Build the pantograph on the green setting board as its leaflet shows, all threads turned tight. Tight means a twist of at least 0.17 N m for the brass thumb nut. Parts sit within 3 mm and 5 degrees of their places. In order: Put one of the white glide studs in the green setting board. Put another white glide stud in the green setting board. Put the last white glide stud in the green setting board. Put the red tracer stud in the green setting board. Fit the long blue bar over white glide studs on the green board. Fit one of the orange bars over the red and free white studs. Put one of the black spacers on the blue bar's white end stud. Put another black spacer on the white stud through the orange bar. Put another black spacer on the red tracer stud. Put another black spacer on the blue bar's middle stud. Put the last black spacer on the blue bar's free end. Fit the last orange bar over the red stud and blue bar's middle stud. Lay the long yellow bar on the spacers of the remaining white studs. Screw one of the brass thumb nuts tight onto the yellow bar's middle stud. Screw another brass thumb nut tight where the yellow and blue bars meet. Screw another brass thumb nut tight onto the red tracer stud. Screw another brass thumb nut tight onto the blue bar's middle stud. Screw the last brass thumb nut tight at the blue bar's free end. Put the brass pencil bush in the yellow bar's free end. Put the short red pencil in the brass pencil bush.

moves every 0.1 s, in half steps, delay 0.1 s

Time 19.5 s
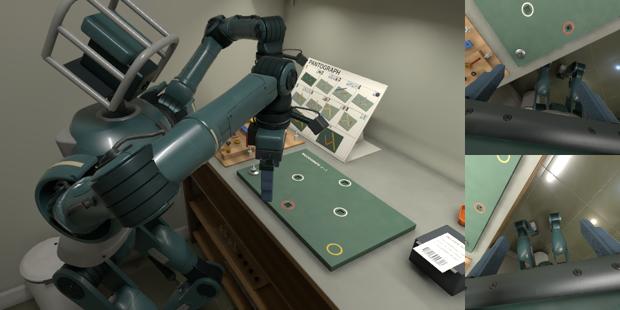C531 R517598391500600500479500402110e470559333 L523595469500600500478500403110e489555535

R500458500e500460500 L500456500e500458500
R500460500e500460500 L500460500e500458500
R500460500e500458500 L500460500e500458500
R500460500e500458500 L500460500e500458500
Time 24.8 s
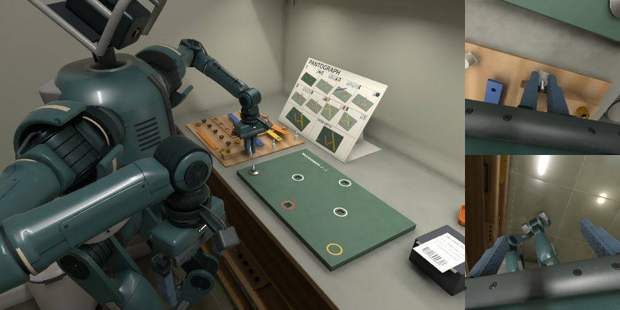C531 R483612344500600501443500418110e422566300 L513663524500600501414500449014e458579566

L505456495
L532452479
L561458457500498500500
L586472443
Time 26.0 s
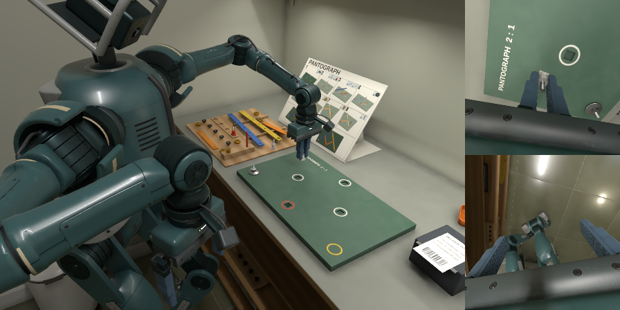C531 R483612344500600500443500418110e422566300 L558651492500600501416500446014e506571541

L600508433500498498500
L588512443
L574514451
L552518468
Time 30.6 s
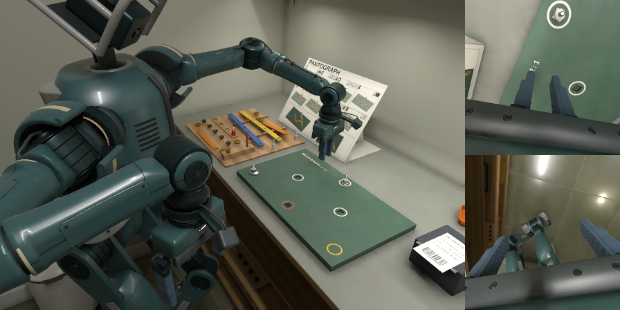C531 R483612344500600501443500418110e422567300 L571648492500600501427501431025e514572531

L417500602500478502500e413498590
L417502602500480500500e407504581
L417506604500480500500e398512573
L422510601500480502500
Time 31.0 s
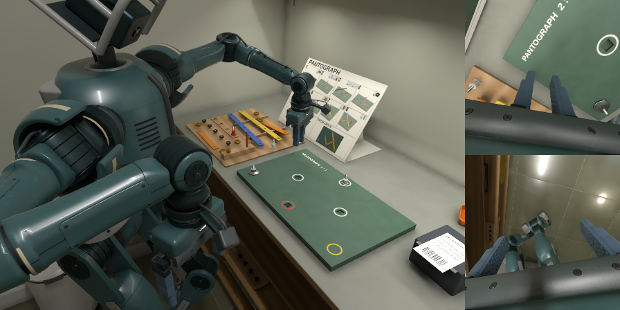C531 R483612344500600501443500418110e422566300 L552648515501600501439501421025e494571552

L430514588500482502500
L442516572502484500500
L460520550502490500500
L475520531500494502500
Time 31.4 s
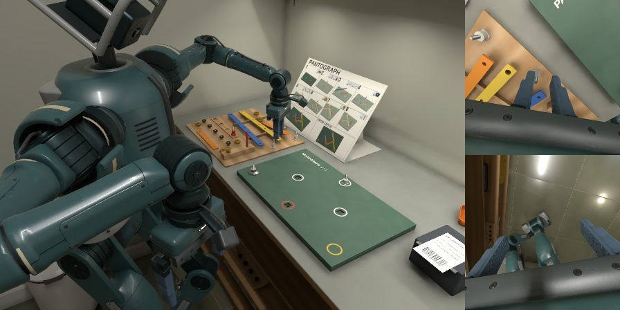C531 R483612344500600501443500418110e422566300 L537651534501600501450501413025e471576564

L488514514
hold
hold
hold
L502520500
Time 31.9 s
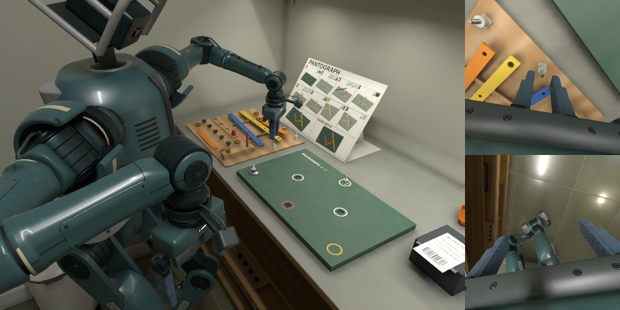C531 R483612344500600501443500418110e422566300 L536653536500600501451501413025e469576564

L500538500
L500540502
L500534502
L500524500
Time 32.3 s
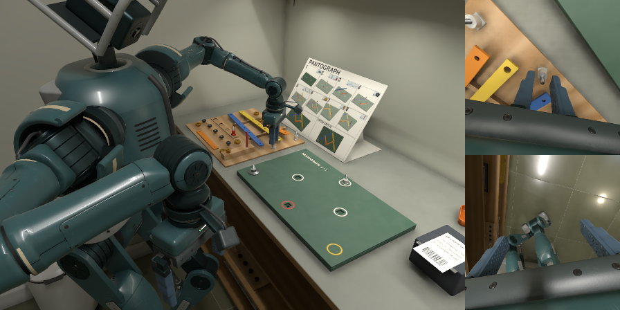C531 R483612344500600501443500418110e422566300 L536659536500600501451501413025e471576563

L500516500
L500508500
hold
hold
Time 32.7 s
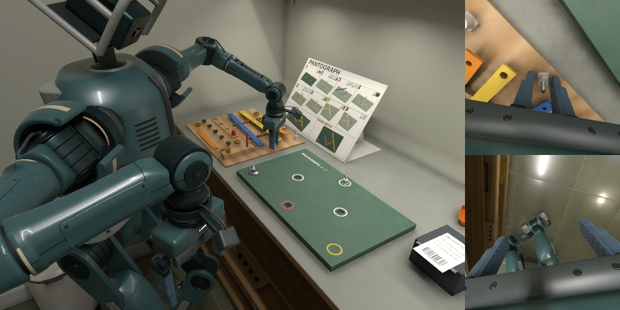C531 R483612344500600501443500418110e422566300 L536663537500600501451501413025e473577563

L500500500500500500475
hold
hold
hold
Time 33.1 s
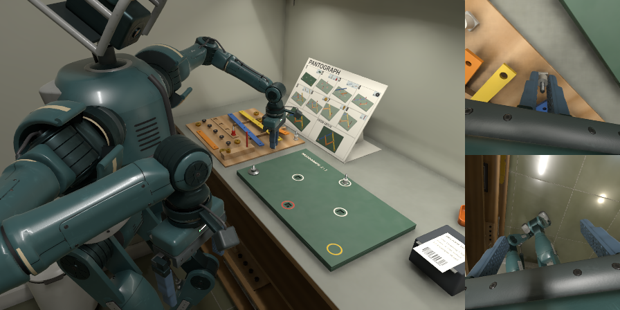C531 R483612344500600501443500418110e422566300 L536663537500600501451501413014e473577563

L500496498
L500476498
L501456494
L514454462500508500500
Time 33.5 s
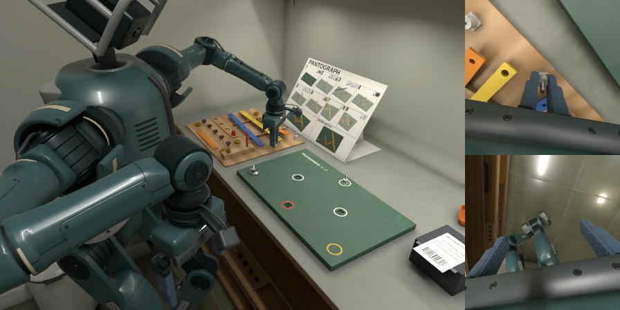C531 R483612344500600501443500418110e422566300 L536660536500600501451501413014e472576563

L528464425500516500500
L540476399502522500500e578484470
Re500496502 L544486387500524500500e592480456
L544492385500524500500
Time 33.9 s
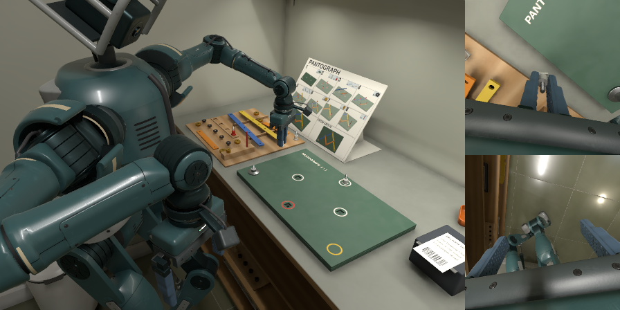C531 R483612344500600500443500418110e422566300 L543653519500600501441501420014e481574560

L544492383500524500500
L542496383500524500500
L545498381498526500500
L544500385498526500500e576498415
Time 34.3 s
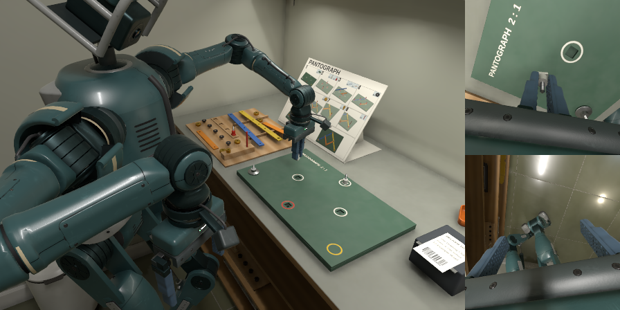C531 R483612344500600500443500418110e422566300 L552652493500600501427501432014e502571546

L544502383500526500500e572498404
L545504381500526498500e562502400
L545506381500526498500e552510397
L544506385498524500500e543514395
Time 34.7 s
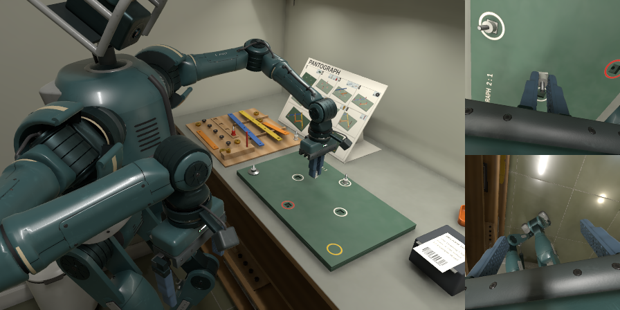C531 R483612344500600500443500418110e422566300 L562653467500600501414500448014e517572525

L544510387498524500500e535520390
L540514399500522498500e523522394
L531518418500518498500
L523518445498512498500
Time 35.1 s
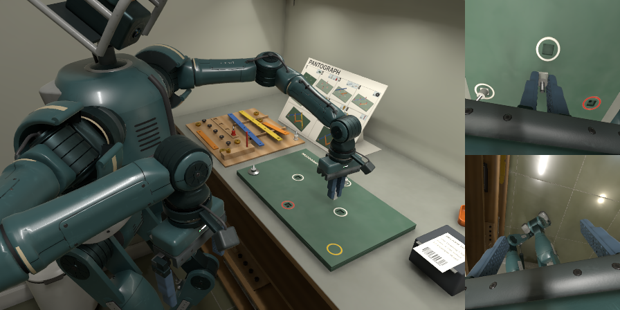C531 R483612344500600500443500418110e422566300 L572656441499600501406500465014e526577496

L515520468498506498500
L510514487
hold
L500500502500500500500
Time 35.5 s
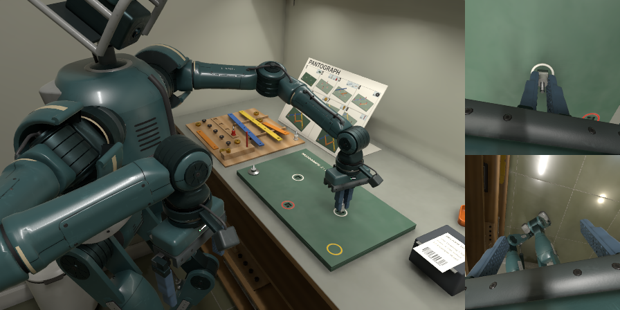C531 R483612344500600501443500418110e422566300 L574659437500600500405500468014e526580491

hold
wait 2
L502502500
L500506500
L500510500
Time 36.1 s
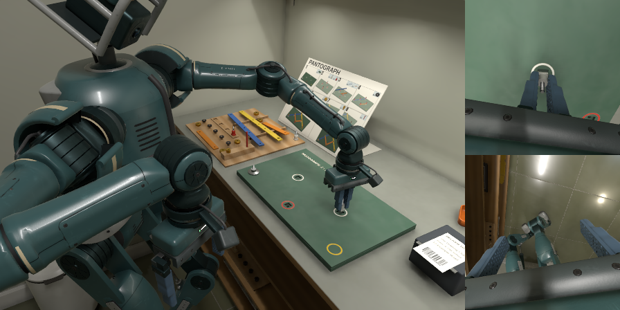C531 R483612344500600501443500418110e422566300 L574659437500600500405500468014e526580491

L500510500
L500508500
L502504500500498500500
L502502500
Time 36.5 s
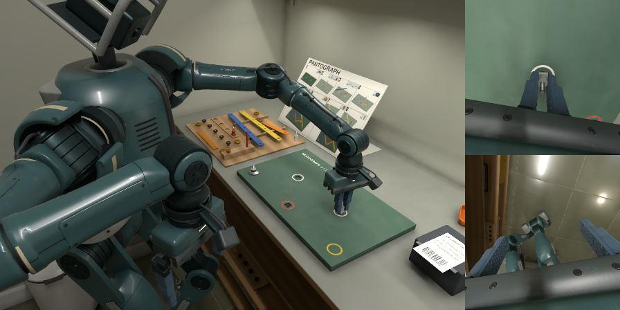C531 R483612344500600501443500418110e422566300 L573661437500600500405500468014e526581490

L500502498500504500500
L498504500500504500500
L498504500500498500500
L498504502
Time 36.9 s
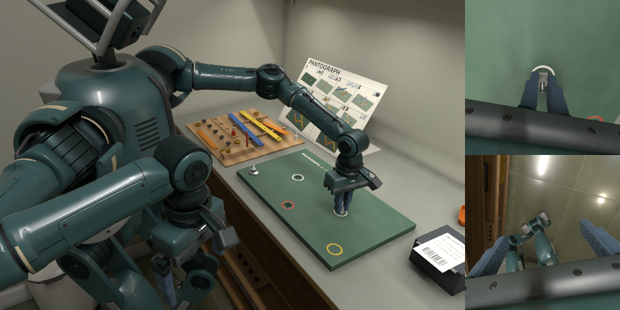C531 R483612344500600501443500418110e422566300 L573661437500600500405500468014e526582490

L502504502500502500500
L502504502
L502504500
L502504500500498500500
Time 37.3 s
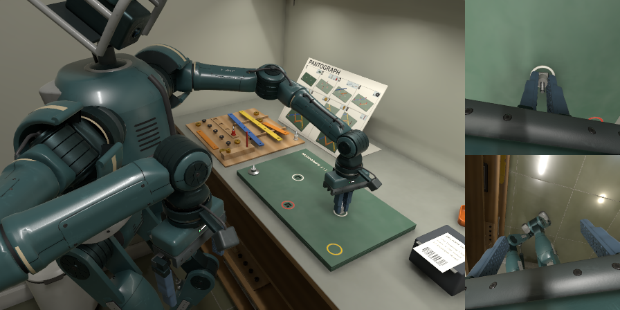C531 R483612344500600501443500418110e422566300 L573662437500600500405500468014e526582490

hold
L500502500
hold
hold
L500500500500500500511
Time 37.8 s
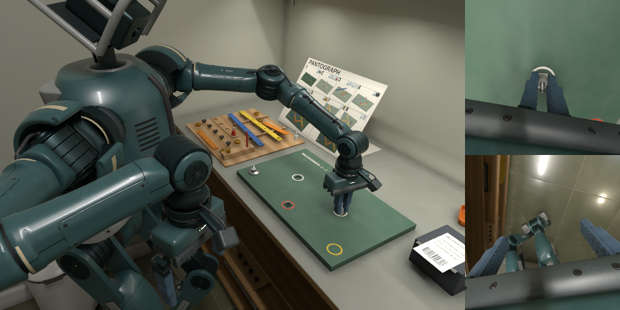C531 R483612344500600501443500418110e422566300 L573663437500600500405500468014e526583490

hold
hold
hold
hold
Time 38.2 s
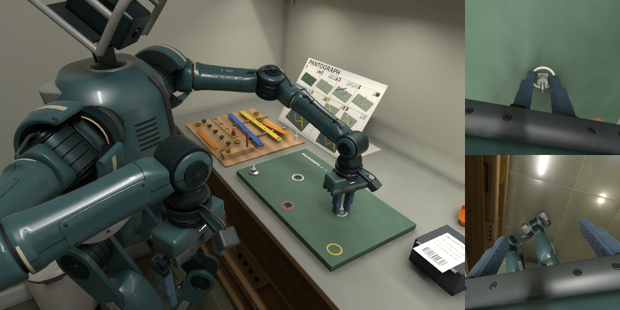C531 R483612344500600501443500418110e422566300 L573663437500600500405500467025e526583490

hold
L500476500
L499454506500498500500
L496446538500488500500e499458548
L491456573500474500500e496460578
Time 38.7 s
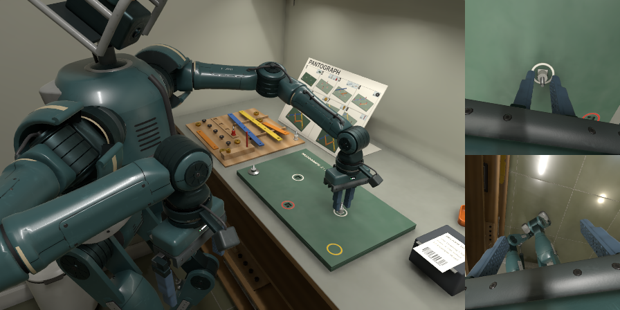C531 R483612344500600501443500418110e422566300 L573658437500600500406500467025e526580492

L488468601500462500500e485468599
L486480615500458502500e476476604
L487486619500456502500e468480600
L485490621500454500500
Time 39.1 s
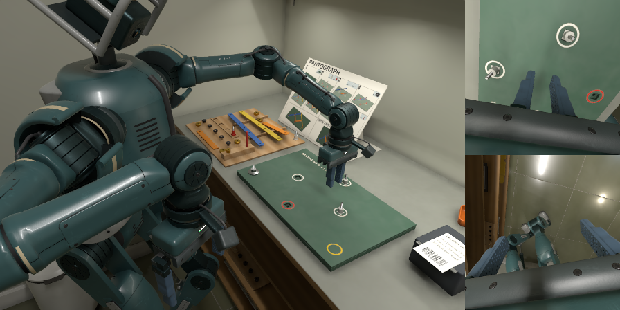C531 R483612344500600501443500418110e422565300 L571649461500600500419500441025e521571517

L485494621500452500500
L486496619500452502500
L485500621502454502500
L487500621502454500500e449496567
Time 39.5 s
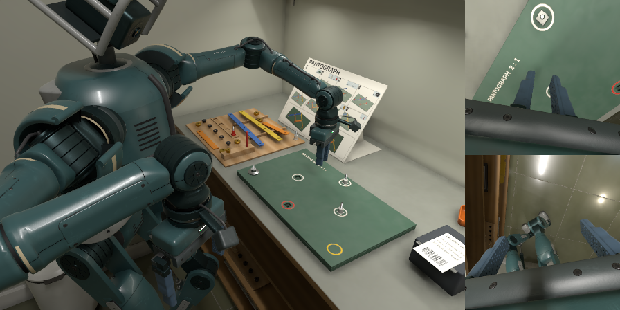C531 R483612344500600501443500418110e422566300 L568648484500600500442500419025e513571532

L487500621500452500500e448494561
L486500619500452500500
L485504621502454500500
L487506621502454500500
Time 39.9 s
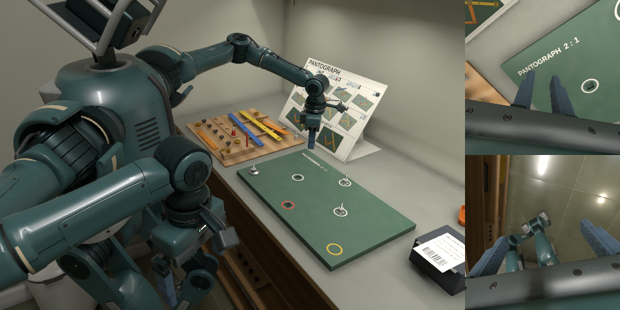C531 R483612344500600501443500418110e422566300 L565648511500600500474500403025e502571546

L487508619500454500500
L488508618500454500500
L488510603500462500500
L490514588500468500500
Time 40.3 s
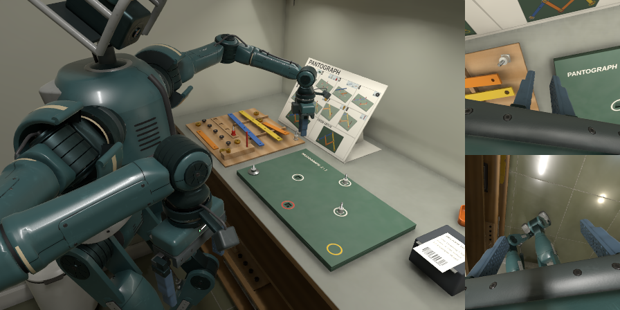C531 R483612344500600501443500418110e422566300 L561650540500600501513501401025e490574555

L495516558500478500500
L496518536502488500500
L497510518502494500500
L499504506
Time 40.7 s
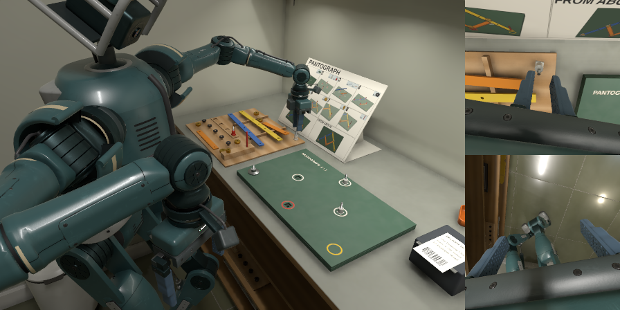C531 R483612344500600501443500418110e422566300 L560653552500600501527501404025e488575556

hold
hold
L500520500e507498497
L500538500e511504494
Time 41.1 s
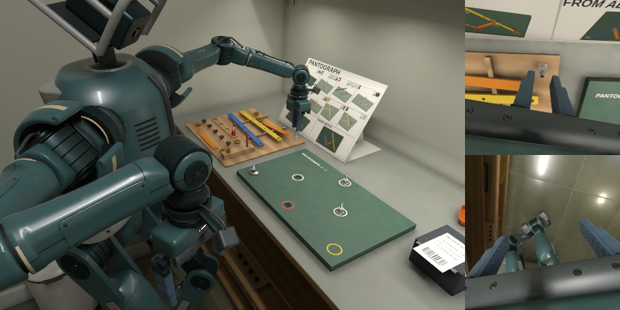C531 R483612344500600501443500418110e422566300 L560653552500600501528501404025e488575556

L500540500e511506494
L502534500
L502522500
L500516500
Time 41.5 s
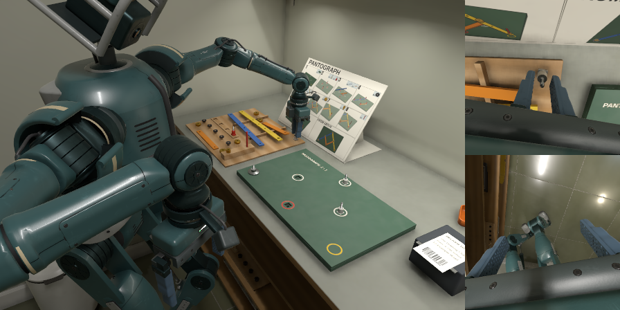C531 R483612344500600501443500418110e422566300 L560661552500600501528501404025e491576554

L500508500
hold
hold
L500500500500500500475
hold
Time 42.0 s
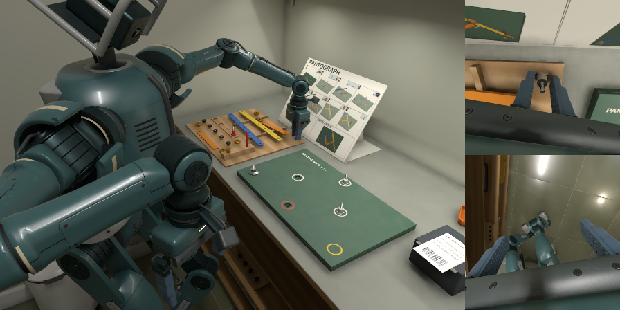C531 R483612344500600501443500418110e422566300 L560664552500600501528501404025e492577554

hold
hold
hold
hold
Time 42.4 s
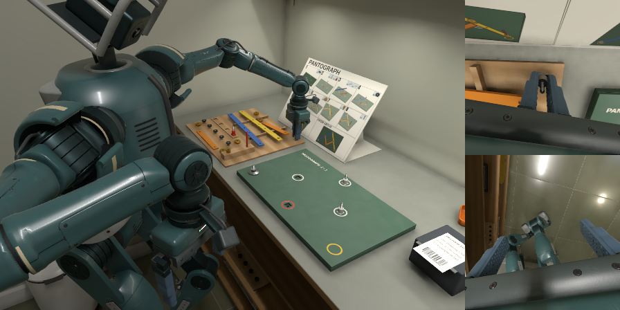C531 R483612344500600501443500418110e422566300 L560664552500600501528501404013e492577554

L500496500
L500476500
L499456494500504500500
L494452461500520500500
L487460425500540500500
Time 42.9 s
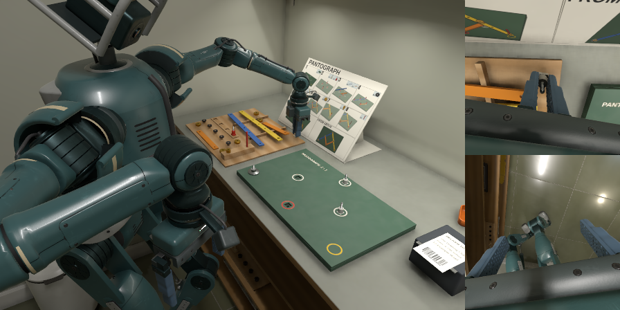C531 R483612344500600501443500418110e422566300 L560659552500600501527501404013e490575555

L485474401500554500500
L484486392500560502500e512488490
L485494388500566502500e525488484
L485496386500568500500e529492480
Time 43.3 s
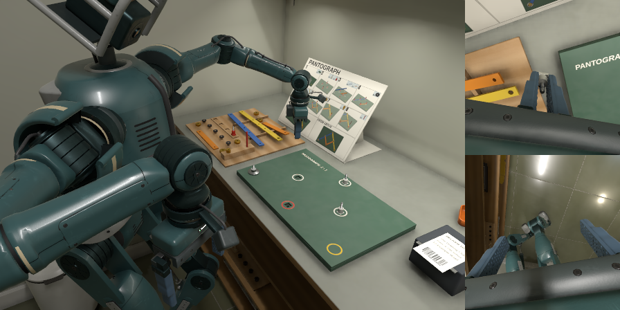C531 R483612344500600501443500418110e422566300 L557652532500600501489501401013e490573555

L483500386500566500500e534498477
L485502388498564502500e541496468
L485508388498566502500e549494459
L485510388500566500500e549496455
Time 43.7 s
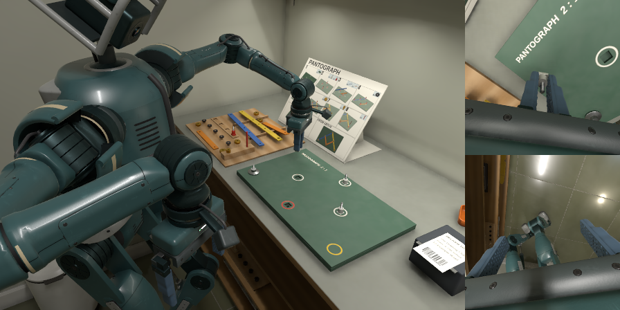C531 R483612344500600500443500418110e422566300 L554652504500600501437500423013e500572547

L486514405500554500500e546500454
L488520421500542500500
L492524446500528500500
L497522467498518500500
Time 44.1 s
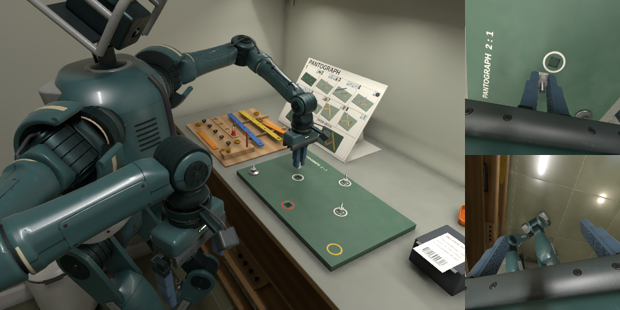C531 R483612344500600501443500418110e422566300 L551655485500600501414501449013e508572540

L500514486
hold
L500500500500500500500
hold
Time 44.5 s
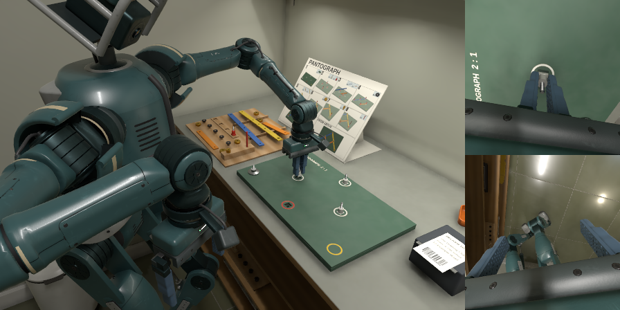C531 R483612344500600501443500418110e422566300 L551659481500600500410500457013e510573537

hold
L500504500
L498508500500502500500
L498510500
L500510500
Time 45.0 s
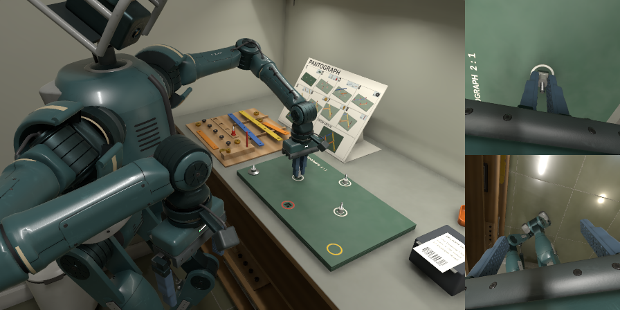C531 R483612344500600501443500418110e422566300 L550660481500600500409500458013e510574537

L502508500500498500500
hold
L500502498500500500500
L500504498500504500500
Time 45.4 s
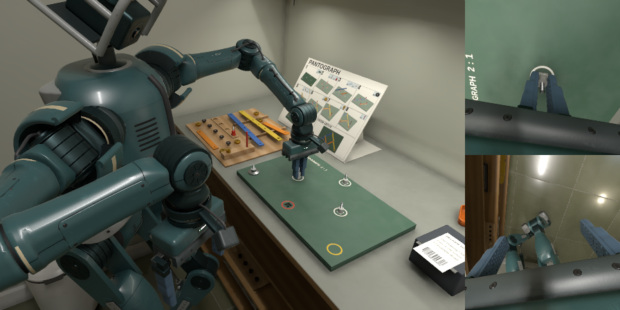C531 R483612344500600501443500418110e422566300 L551661481500600500410500457013e510574537

L500502500500502500500
L500502500500496500500
L500502502500498500500
L502502502500504500500
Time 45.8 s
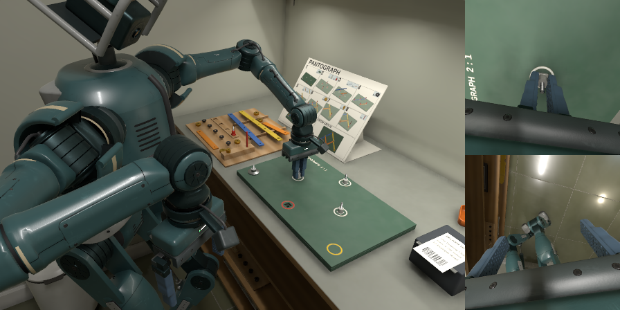C531 R483612344500600501443500418110e422566300 L550662481500600501410500457013e510575536

L502504500
L500504498500498500500
hold
hold
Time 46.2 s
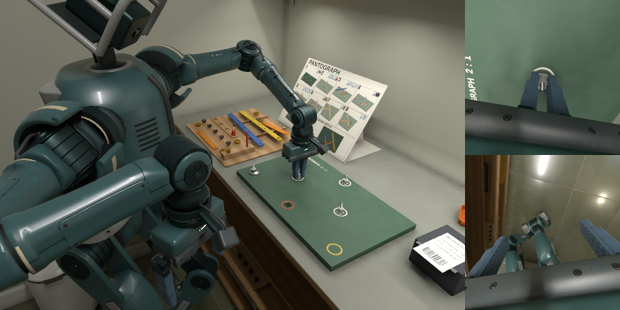C531 R483612344500600501443500418110e422566300 L551662481500600501410500457013e511575536

L500502500500500500511
hold
hold
L500500500
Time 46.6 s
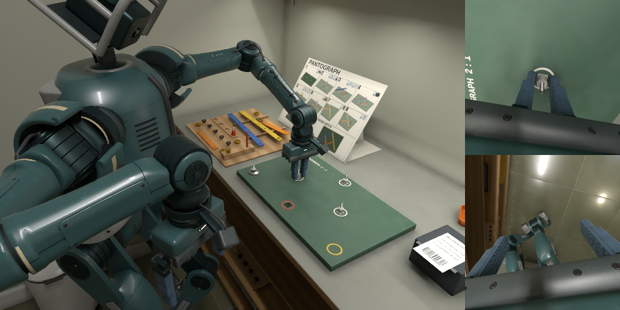C531 R483612344500600501443500418110e422566300 L551662481500600501409500457025e511575536

hold
hold
L500474500
L497448504
L484432524498492500500
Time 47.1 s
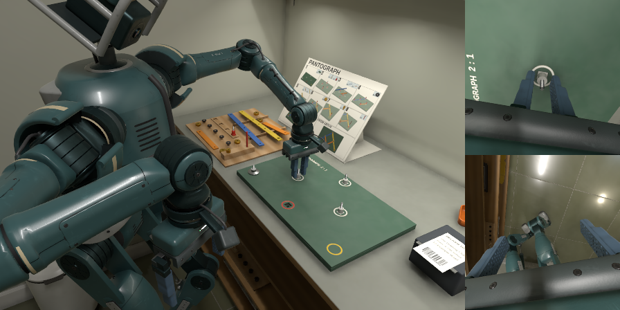C531 R483612344500600501443500418110e422566300 L551659481500600501410500457024e510574537

L466428549500482500500e449470555
L450438577500470500500
L437456593500462502500
L431472603500458502500
